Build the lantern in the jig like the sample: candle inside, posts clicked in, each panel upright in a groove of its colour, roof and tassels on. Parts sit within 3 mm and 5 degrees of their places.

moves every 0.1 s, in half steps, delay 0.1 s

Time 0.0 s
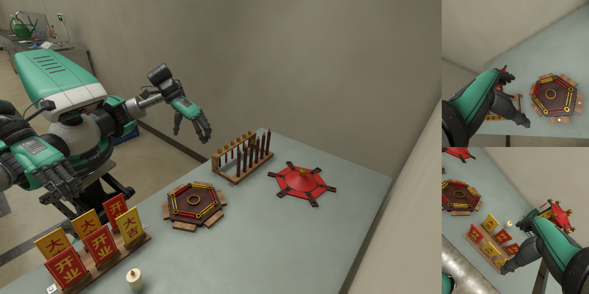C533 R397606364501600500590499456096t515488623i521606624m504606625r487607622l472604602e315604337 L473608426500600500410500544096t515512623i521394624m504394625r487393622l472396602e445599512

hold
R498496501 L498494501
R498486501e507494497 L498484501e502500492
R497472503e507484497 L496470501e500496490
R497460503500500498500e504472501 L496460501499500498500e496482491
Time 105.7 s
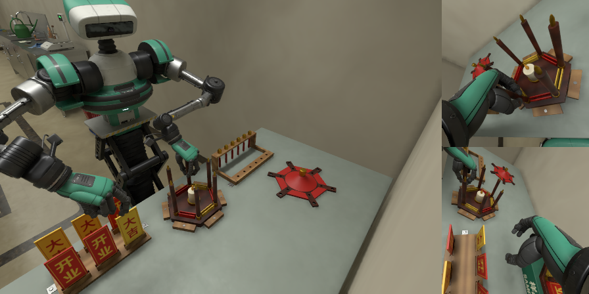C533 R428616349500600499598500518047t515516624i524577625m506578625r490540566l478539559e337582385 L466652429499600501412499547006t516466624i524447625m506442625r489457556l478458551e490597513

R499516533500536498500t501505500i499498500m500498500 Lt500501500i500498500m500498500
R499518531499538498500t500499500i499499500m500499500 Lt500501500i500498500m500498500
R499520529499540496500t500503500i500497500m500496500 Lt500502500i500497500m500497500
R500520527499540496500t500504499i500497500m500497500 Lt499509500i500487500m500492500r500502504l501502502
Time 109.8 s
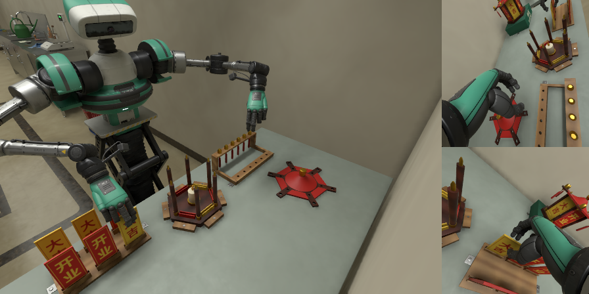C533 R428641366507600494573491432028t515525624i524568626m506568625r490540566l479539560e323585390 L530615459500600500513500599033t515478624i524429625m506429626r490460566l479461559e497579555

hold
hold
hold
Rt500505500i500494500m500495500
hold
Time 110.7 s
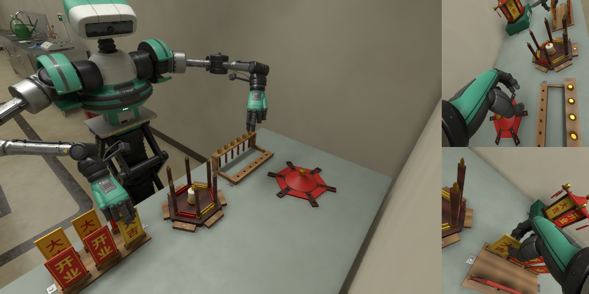C533 R428641367507600494572491431014t515532624i524560626m506561626r490540566l479539560e323586390 L530615459500600500513500599033t515478624i524429625m506429626r490460566l479461559e497579555

Rt500504500i500494500m500495500
Rt500504500i500494500m500495500
Rt500504500i500494500m500494500
Rt500505500m500494500
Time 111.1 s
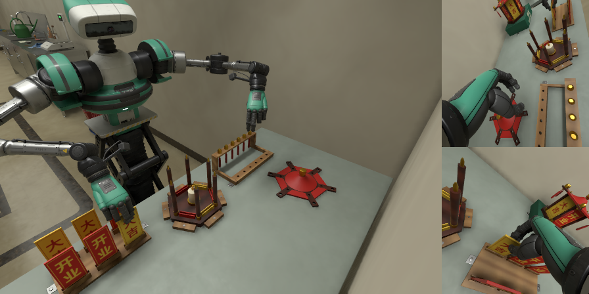C533 R428641367507600494572491431003t515536624i524553626m506555626r490540566l479539560e323586390 L530615459500600500513500599033t515478624i524429625m506429626r490460566l479461559e497579555

R500490500t500508498i499494498m500496498r500500499
R500474500t503527488i496486494m499489493r500500497l500500498
R500458500t506541475i493479488m498482487
R501448502t507544470i493476486m498480485r500500497l501500497
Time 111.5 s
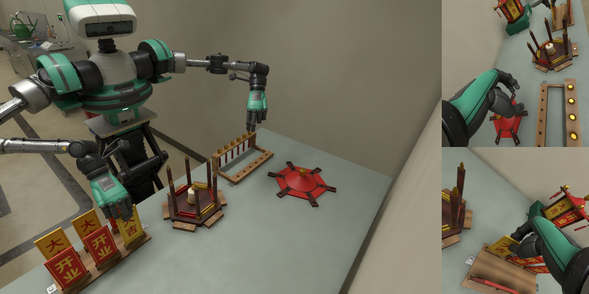C533 R428638367507600494572491431000t515538624i524551626m507552625r490540565l479539559e323585390 L530615459500600500513500599033t515478624i524429625m506429626r490460566l479461559e497579555

R515434506502500500500t507545471i492475487m497478486r500500497l501501497
R534422512503500503500t507544472r500500497
R554414517503498503500i492474486r500500497l501500498e563498478
R567414522505498503500r500500497l500500498
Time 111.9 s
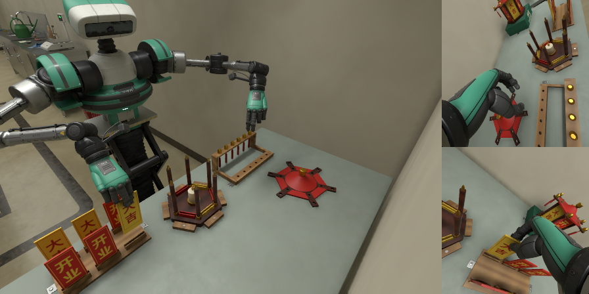C533 R433623368506600496572493431000t515539624i524551626m507552625r490540561l479540555e326584389 L530615459500600500513500599033t515478624i524429625m506429626r490460566l479461559e497579555

R577418524505498503500
R582424527505500503500r500501497l500500498
R585430530505500503500
R587434531505500503500m497478485l500501498
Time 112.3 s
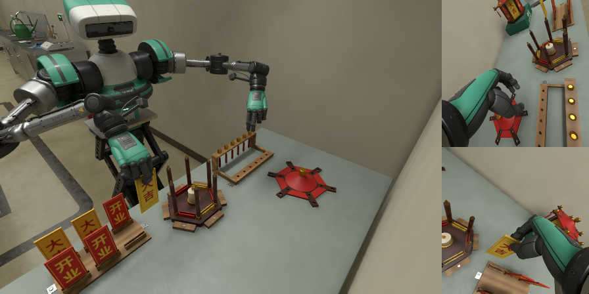C533 R449607373504600500572497431000t515539624i524551626m507552625r490541558l479540553e346583384 L530615459500600500513500599033t515478624i524429625m506429626r490460566l479461559e497579555

R592440530505498503500
R596448531t508544471r499501499
R599456533504500501500
R601466534506500501500r499501499l500501499e603466534
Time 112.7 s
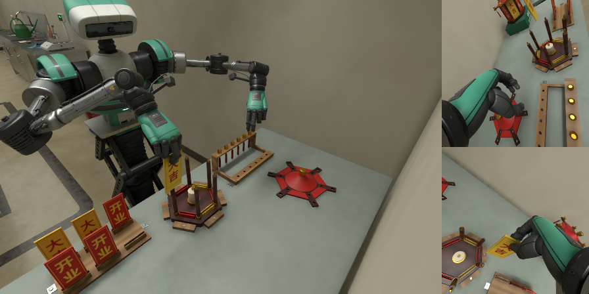C533 R469595379502600504573501432000t515539624i524551626m507552625r490541557l478541552e369579386 L530615459500600500513500599033t515478624i524429625m506429626r490460566l479461559e497579555

R595484533e592470538
R582504527502500500500e575482538
R561526520502500500500e552500531
R542540512e532510520
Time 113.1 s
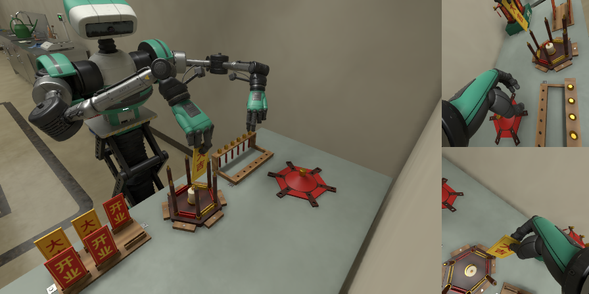C533 R488593385500600507573505432000t515539624i524551626m507552625r490542556l478542551e389574393 L530616459500600500513500599033t515478624i524429625m506429626r490460566l479461559e497579555

R523564505e512526509
R510584500500500500500e498538501
R502596499e488546499
R499608498e486552499
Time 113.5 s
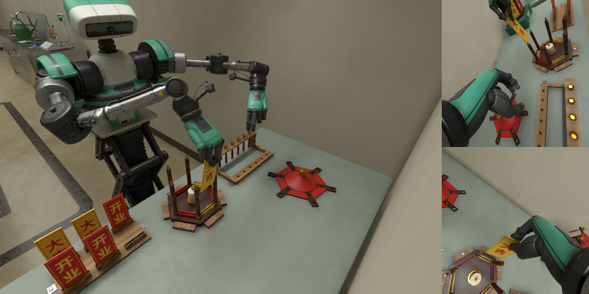C533 R492608386499600508573506432000t515539624i524551626m507552625r490542556l478542551e393578396 L530615459500600500513500599033t515478624i524429625m506429626r490460566l479461559e497579555

R500594500500502498500e485544501
R500576500e489536504
R500546500e493520503
R498526501
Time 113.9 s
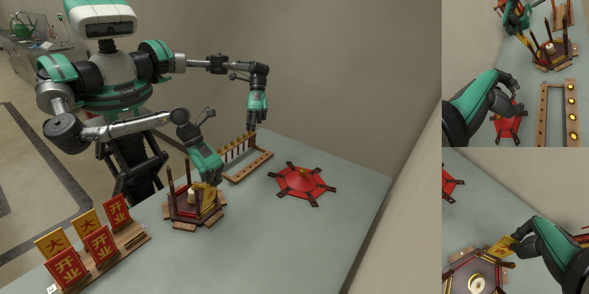C533 R492626386500600508573506432000t515539624i524551626m507552625r490542556l478542551e391587397 L530615459500600500513500599033t515478624i524429625m506429626r490460566l479461559e497579555

R498514500
R500510500
R500508500
hold
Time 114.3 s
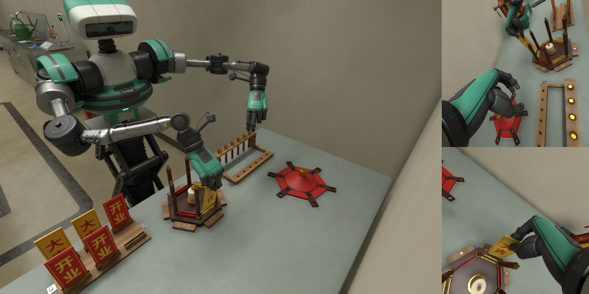C533 R492629386500600508573506432000t515539624i524551626m507552625r490542556l478542551e390589397 L530615459500600500513500599033t515478624i524429625m506429626r490460566l479461559e497579555

hold
hold
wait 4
R488502509501506496500
R477508517502512492500
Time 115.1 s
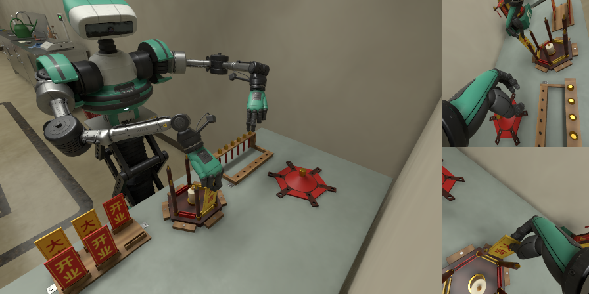C533 R492630387500600508572505431000t515539624i524551626m507552625r490542556l478542551e390589397 L530615459500600500513500599033t515478624i524429625m506429626r490460566l479461559e497579555

R478516515502512492500
R488516509499508494500t509544471i491474485r500501500
R495512505
hold
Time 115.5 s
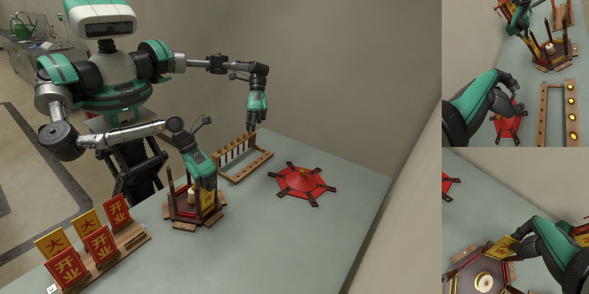C533 R489633390506600508568502426000t515539624i524551626m507552625r490542556l478542551e385593395 L530615459500600500513500599033t515478624i524429625m506429626r490460566l479461559e497579555

hold
R500498502
R500498502
R500500502
R501504502
R501506502
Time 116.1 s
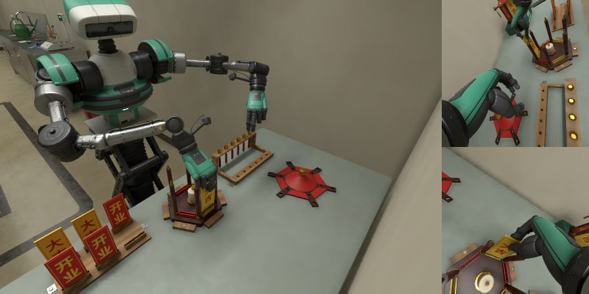C533 R489633390506600508568502426000t515539624i524550626m507552625r490543556l478542551e385593395 L530615459500600500513500599033t515478624i524429625m506429626r490460566l479461559e497579555

R500506500
R498504500
R496504499
R497504497
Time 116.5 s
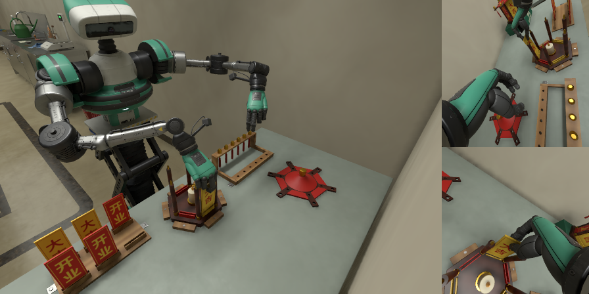C533 R489634390506600508568502426000t515539624i524550626m507552625r490543556l478542551e385593395 L530615459500600500513500599033t515478624i524429625m506429626r490460566l479461559e497579555

R497504497
R496502501499500498500
R494502507495500497500
R493502513491500496500
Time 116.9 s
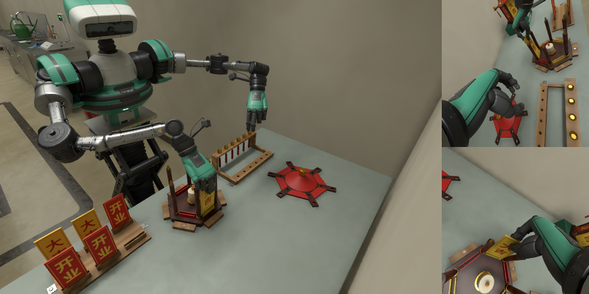C533 R488635390506600508568501426000t515539624i524550626m507552625r490543556l478542551e384594395 L530615459500600500513500599033t515478624i524429625m506429626r490460566l479461559e497579555

R494504517487500495500
R493504519485500494500
R494504517487500495500
hold
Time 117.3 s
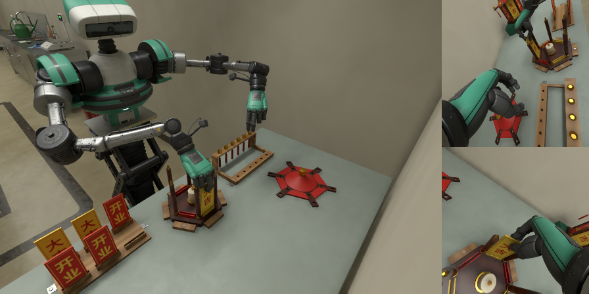C533 R487636393510600499568493427000t515539624i524550626m507552625r490543556l478542551e382596395 L530615459500600500513500599033t515478624i524429625m506429626r490460566l479461559e497579555

R499502504
hold
hold
R499502504496500499500t509542474i492475486m498480487
R496504507495500497500t508536481i493478489m498483490r500501499
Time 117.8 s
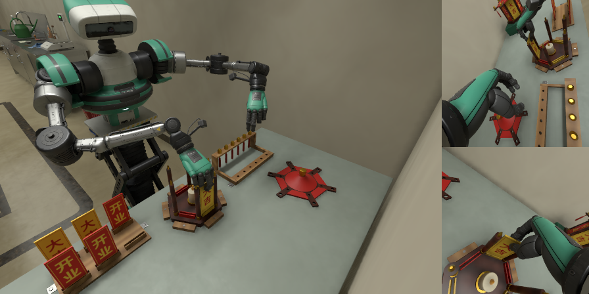C533 R487637394511599496568490427000t515539624i524550626m507552625r490543556l478542551e382596395 L530615459500600500513500599033t515478624i524429625m506429626r490460566l479461559e497579555

R497506505t507529486i494482491m499487492r500501498l500501499
R498506501t506521492i496486494m499490495
R500506500t506513496i497490496m501494498
R500506500t505510497i498492497m504497499
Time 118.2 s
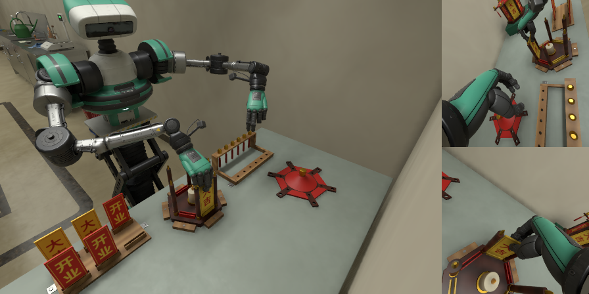C533 R486638395512599494567487427000t515538624i524550626m502552625r490544555l478543550e381597395 L530615459500600500513500599033t515478624i524429625m506429626r490460566l479461559e497579555

Rt503508498i498493498m502497499r500500501l501499501
Rt501507498i498494498m500498499r500499502
Rt501506498i498495498r500499503l501499503
Rt501505499i499496499m500499499r500499503l501499503
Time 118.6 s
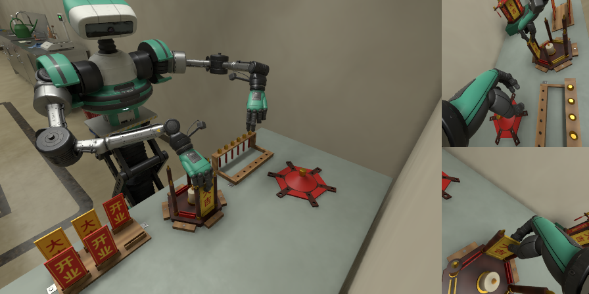C533 R486638395512599494567487427000t516536625i524550626m506552626r490543555l478542550e381597395 L530615459500600500513500599033t515478624i524429625m506429626r490460566l479461559e497579555

Rt501504499i499498499l500499501
Rt500502500i500499500m501500500r500500499l500500499
Rt500500499i500501500m500501500
R500502500t500499500i500501500
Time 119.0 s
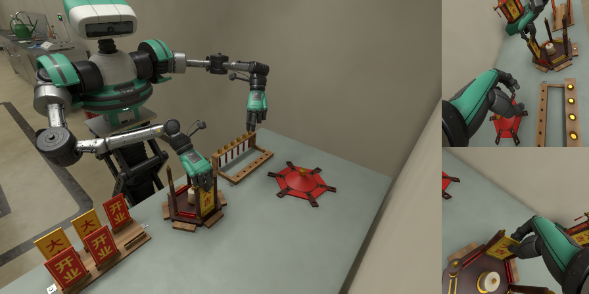C533 R486638395512599494567487427001t516536625i524551626m507553625r490542558l478541552e381597395 L530615459500600500513500599033t515478624i524429625m506429626r490460566l479461559e497579555

Rt500498500i500502500m500502500l500501499
Rt500497500i500502500m500503500
Rt500495500i499507500m500507500r500500501l500500501
Rt500491500i500515501m500511500r500498503l501498503
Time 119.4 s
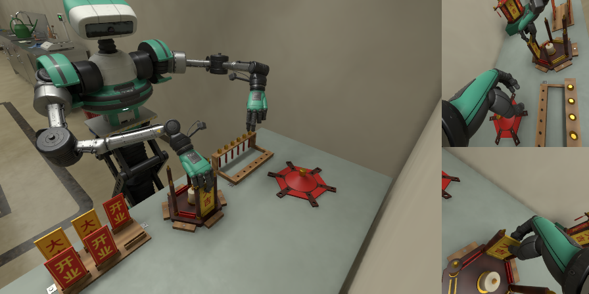C533 R486639395512599494567487427005t516534625i524553626m507555625r490542557l478542551e381597395 L530615459500600500513500599033t515478624i524429625m506429626r490460566l479461559e497579555

Rt500491500i500515500m500512500r500498506l501498506
Rt500495499i500510499l500499503
Rl500500502
Rr500500502l500500502
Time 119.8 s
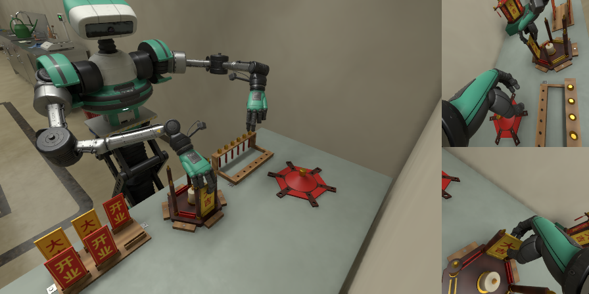C533 R486639395512599494567487427027t516525625i524568626m507567625r490540562l478540556e381597395 L530615459500600500513500599033t515478624i524429625m506429626r490460566l479461559e497579555

Rt499500500r500500502
Rr500500502
Rr500500502l500500502
Rr500500502
Ri500499500l501500501
Rl501499501
R492500506
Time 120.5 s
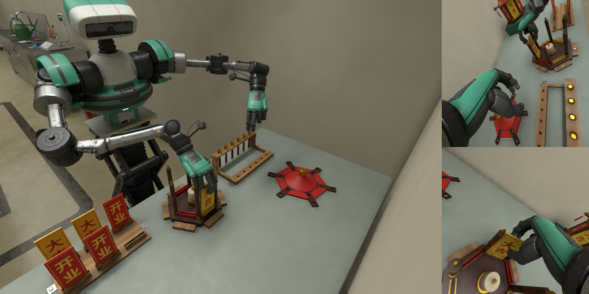C533 R486639395512599494567487427028t515525624i524568625m507569625r490540566l478540559e381597395 L530615459500600500513500599033t515478624i524429625m506429626r490460566l479461559e497579555

R487500511
R488500509
R492498506
hold
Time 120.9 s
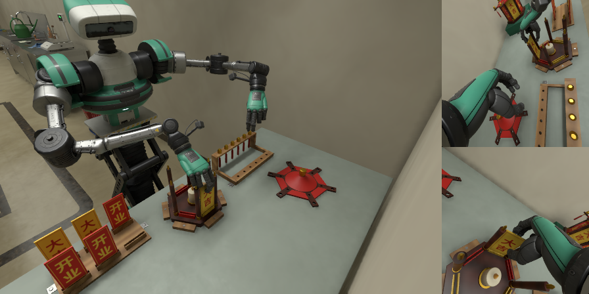C533 R484639396512599494567487427028t515525624i524568625m507569625r490540566l479539560e380598395 L530615459500600500513500599033t515478624i524429625m506429626r490460566l479461559e497579555

R498500501
R498500501
hold
hold
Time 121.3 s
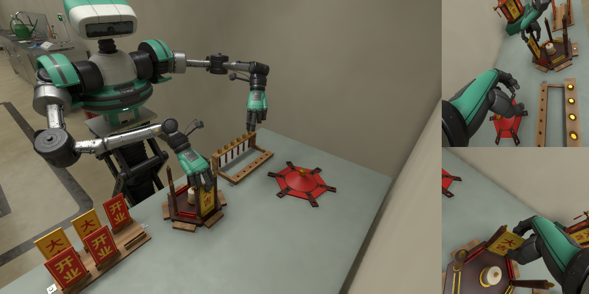C533 R484639397512599494568487427028t515525624i524568625m507569625r490540566l479539560e380598395 L530615459500600500513500599033t515478624i524429625m506429626r490460566l479461559e497579555

hold
R500500498
hold
hold
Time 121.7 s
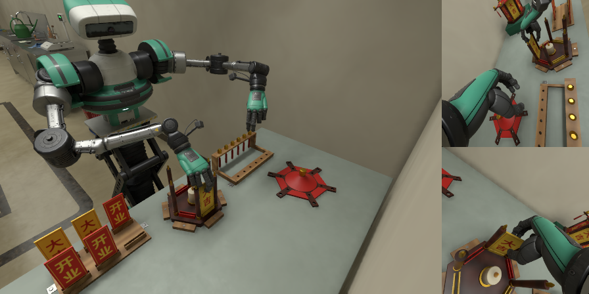C533 R484639397512599494568487427028t515525624i524568625m507569625r490540566l479539560e380598395 L530615459500600500513500599033t515478624i524429625m506429626r490460566l479461559e497579555

hold
R503500497
R513500487e510490500
R523498479
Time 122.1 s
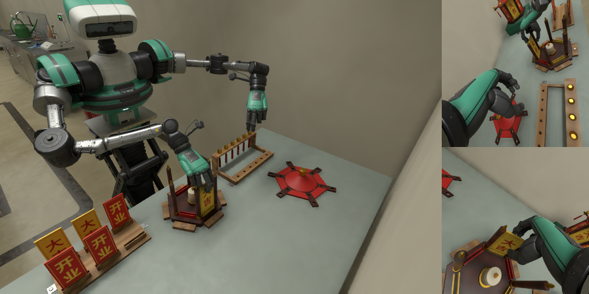C533 R485639396512599494567487427028t515525624i524568625m507569625r490540566l479539560e380598395 L530615459500600500513500599033t515478624i524429625m506429626r490460566l479461559e497579555

R518498484
R510500494
R502500499
hold
